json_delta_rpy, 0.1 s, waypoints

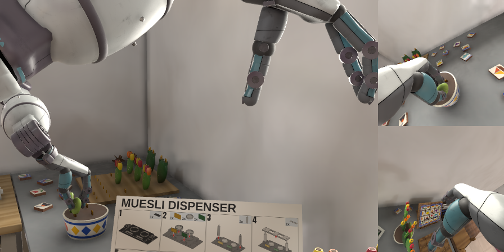R 697 -651 560, 8 -6 -99, 80 -59 10, 119, tips 21 -14 152, 30 130 154, 6 130 155. L 465 165 120, 1 1 -100, -92 -40 -1, 8, tips 22 -43 153, 34 -72 155, 9 -72 154. Camera 363 -1115 629, 34 92 -21, 94 -35 1

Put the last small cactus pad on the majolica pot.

{"right": {"position": {"x": 0.1, "y": 0.1, "z": -0.5}, "thumb": {"thumb_x": -0.1, "thumb_y": 0.1, "thumb_z": 0.0}, "index": {"index_x": 0.0, "index_y": -0.1, "index_z": 0.0}, "middle": {"middle_x": 0.0, "middle_y": -0.1, "middle_z": 0.0}}, "left": {"position": {"x": -0.4, "y": -0.3, "z": -8.8}, "grip": 0.00, "thumb": {"thumb_x": 1.6, "thumb_y": -9.0, "thumb_z": -2.3}, "index": {"index_x": -1.0, "index_y": 5.1, "index_z": -1.7}, "middle": {"middle_x": -0.3, "middle_y": 3.2, "middle_z": -1.2}}}
